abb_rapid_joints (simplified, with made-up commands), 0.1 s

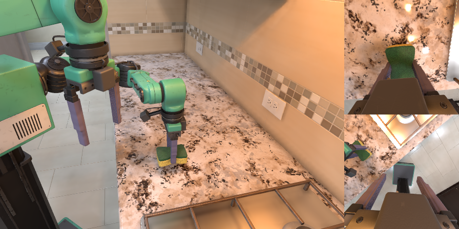R joints 134 1 -97 73 134 -97 72, 414 69 296, 0 0 -100, 0 -100 0, 80. L joints 57 67 -52 113 81 -101 84, 450 300 68, 1 0 -100, 68 -73 1, 50. Torso joints 785. Camera 727 -180 562, -43 74 -52, 86 51 2
T_ROB_R: MoveAbsJ [134.4,1.0,-97.1,73.2,134.2,-97.5,72.3], v10, fine, tool0;
T_ROB_R: g_MoveTo 80.0;
T_ROB_L: MoveAbsJ [57.1,67.2,-52.3,113.3,81.2,-100.5,83.9], v10, fine, tool0;
T_ROB_L: g_MoveTo 50.2;
Set_torso [785.1];

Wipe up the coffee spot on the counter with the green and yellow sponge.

T_ROB_R: MoveAbsJ [134.4,1.1,-97.1,73.3,134.2,-97.5,72.3], v10, fine, tool0;
T_ROB_L: MoveAbsJ [54.0,76.1,-50.3,115.1,84.5,-97.5,79.0], v400, fine, tool0;
T_ROB_L: g_MoveTo 48.0;
